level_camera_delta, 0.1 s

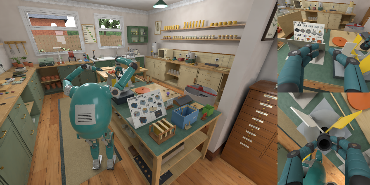R -257 467 1472, 0 99 12, 100 1 -6, 29, tips 0 -23 145, 12 24 146, -12 23 146. L -516 403 1581, 71 36 61, 65 0 -76, 25, tips 0 21 146, 12 -20 147, -12 -20 147. Base. Camera 792, 0 43 90, 100 1 0

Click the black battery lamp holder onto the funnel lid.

R500529500500500500485t500515495i500488497m500490497 L500500500500500500499t500500500i500500500m500499500 B500500500
